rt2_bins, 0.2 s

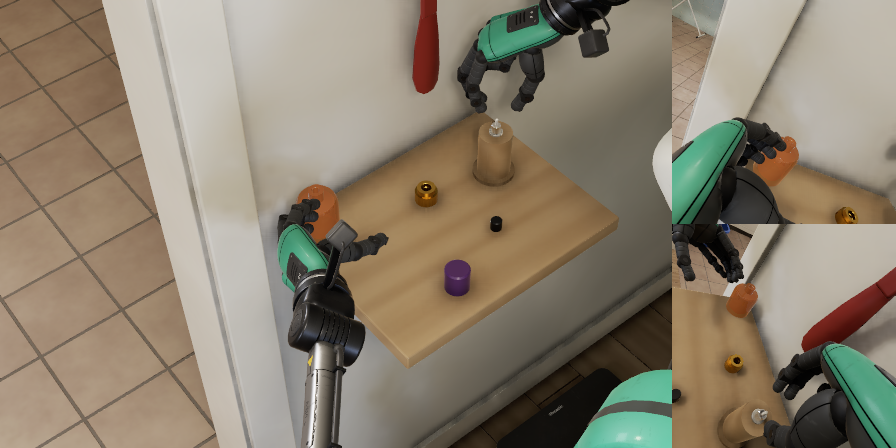R 484 -278 128, 5 3 -100, 87 49 6, 29, tips 15 25 124, 24 69 126, 6 70 125, -10 40 66, -21 39 59. L 552 -34 79, 4 -91 -41, -100 -4 0, 82, tips 15 2 124, 21 -96 125, 4 -95 125, -12 -96 122, -28 -97 106. Camera -20 659 1083, 43 -51 -74, -80 -59 -6

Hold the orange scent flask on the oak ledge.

0 128 128 128 128 128 128 176 128 128 128 128 128 128 128 128 128 128 128 128 128 128 128 128 127 128 128 127 135 37 128 128 128 128 128 128 128 128 128 128 128 128 128 128 128
